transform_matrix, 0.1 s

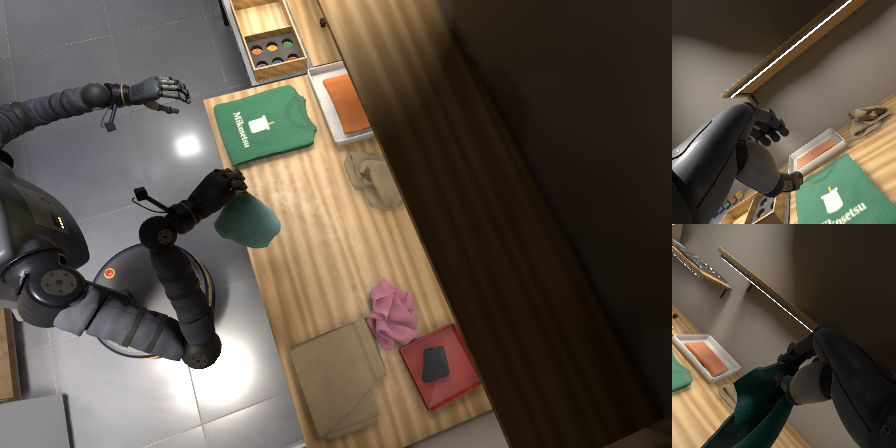R 520 -217 1241, 61 11 -79, 78 13 62, 0, tips 18 46 121, 23 57 126, 5 56 125, -13 50 122, -27 52 109. L 547 171 1078, 64 -31 -70, -64 31 -71, 52, tips 15 -13 125, 21 -80 125, 4 -81 125, -13 -81 122, -28 -83 110. Base. Camera 424 -644 2136, 25 21 -95, 79 -61 7
right matrix: -0.169 0.776 0.608 0.520 0.986 0.132 0.106 -0.217 0.002 0.617 -0.787 1.241; gripper: 0.000; thumb: 0.018 0.046 0.121; index: 0.023 0.057 0.126; middle: 0.005 0.056 0.125; ring: -0.013 0.050 0.122; little: -0.027 0.052 0.109
left matrix: -0.436 -0.635 0.638 0.547 -0.900 0.305 -0.311 0.171 0.003 -0.709 -0.705 1.078; gripper: 0.052; thumb: 0.015 -0.013 0.125; index: 0.021 -0.080 0.125; middle: 0.004 -0.081 0.125; ring: -0.013 -0.081 0.122; little: -0.028 -0.083 0.110
base: 0.000 0.000 0.000

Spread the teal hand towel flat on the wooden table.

right matrix: -0.168 0.775 0.609 0.519 0.986 0.131 0.105 -0.218 0.001 0.618 -0.786 1.242; thumb: 0.021 0.076 0.102; index: 0.020 0.033 0.114; middle: 0.005 0.045 0.120
left matrix: -0.435 -0.634 0.639 0.546 -0.900 0.305 -0.310 0.171 0.001 -0.710 -0.704 1.079; thumb: 0.015 -0.014 0.125; ring: -0.013 -0.080 0.122
base: -0.014 0.001 -0.114
